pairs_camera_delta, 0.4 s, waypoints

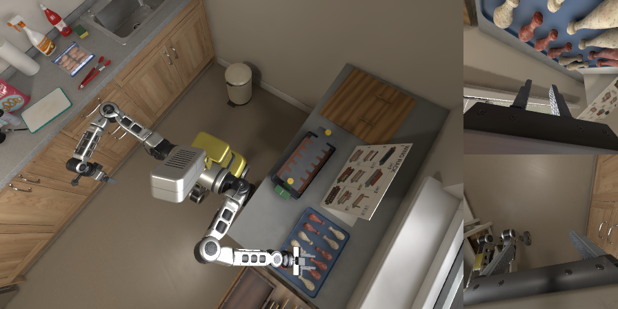R -677 117 1196, 9 32 94, -87 -43 23, 110. L 360 482 1001, 90 25 35, 11 -92 36, 36. Base. Camera 1281, -9 -32 -94

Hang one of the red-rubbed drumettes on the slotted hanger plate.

L: position x=+34 y=-41 z=+32 rotation rx=-18.7 ry=-12.0 rz=-36.5 | base forward=-1 left=+0 turn_left=+0.0
